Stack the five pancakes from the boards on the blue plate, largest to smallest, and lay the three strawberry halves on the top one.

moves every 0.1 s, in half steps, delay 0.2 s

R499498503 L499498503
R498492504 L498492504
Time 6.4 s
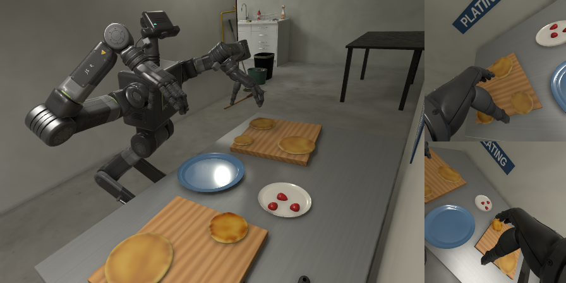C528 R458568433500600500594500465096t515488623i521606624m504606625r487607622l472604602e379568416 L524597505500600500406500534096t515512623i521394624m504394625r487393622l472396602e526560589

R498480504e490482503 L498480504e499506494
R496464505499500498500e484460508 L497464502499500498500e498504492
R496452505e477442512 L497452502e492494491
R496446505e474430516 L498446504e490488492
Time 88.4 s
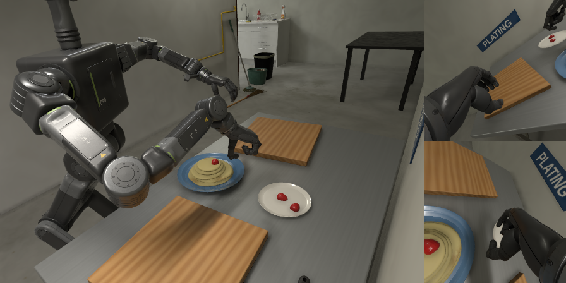C528 R520621430499600499593501536022t517521606i517572608m506544574r490540566l478539560e444586366 L506603532536591481419541542032t515477624i521430625m504429625r487429622l472428610e409548597

R587546431501470497500
R562536448501478497500
R541526463499486498500
R519514481499492498500
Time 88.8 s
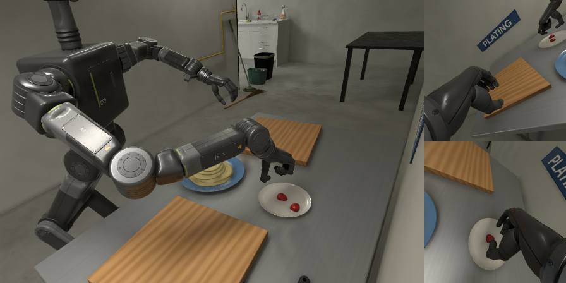C528 R540631414500600500582500557022t517521606i517572608m506544574r490540566l478539560e450581372 L506603532536591481419541542032t515477624i521430625m504429625r487429622l472428610e409548597

hold
hold
R497500499
hold
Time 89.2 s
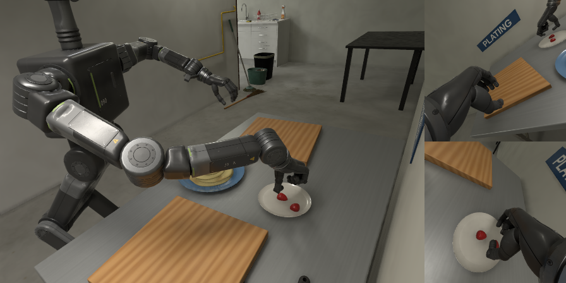C528 R545633411500600500579500561022t517521606i517572608m506544574r490540566l478539560e452581375 L506603532536591481419541542032t515477624i521430625m504429625r487429622l472428610e409548597

hold
hold
R493522504
R486546508501500502500
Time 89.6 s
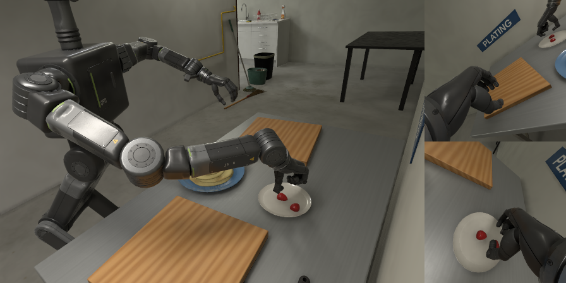C528 R545634411500600500579500561022t517521606i517572608m506544574r490540566l478539560e452581375 L506603532536591481419541542032t515477624i521430625m504429625r487429622l472428610e409548597

R488552507
R493542504
R495530503
R495520503t500503500i500497500
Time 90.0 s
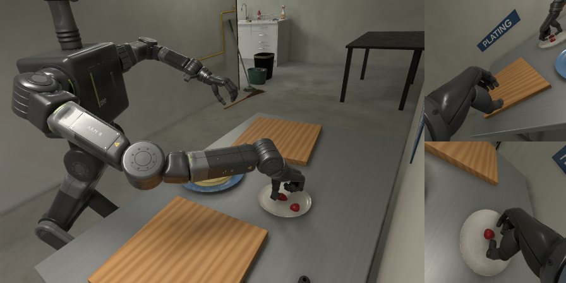C528 R543644413499600500579500561022t517521606i517572608m506544574r490540566l478539560e451585378 L506603532536591481419541542032t515477624i521430625m504429625r487429622l472428610e409548597

R497510502t500505500i500495500
R497504499i500495500
R497500499i501495500
Rt501502500i501495500
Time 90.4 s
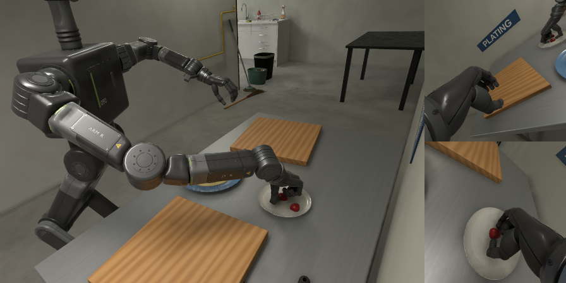C528 R542647413500600500579500561016t517525606i517568608m506544574r490540566l478539560e450586379 L506603532536591481419541542032t515477624i521430625m504429625r487429622l472428610e409548597

Rt501502500i501495500
Rt500503500i500495500
Rt500504500i500495500
Rt500505500i500495500
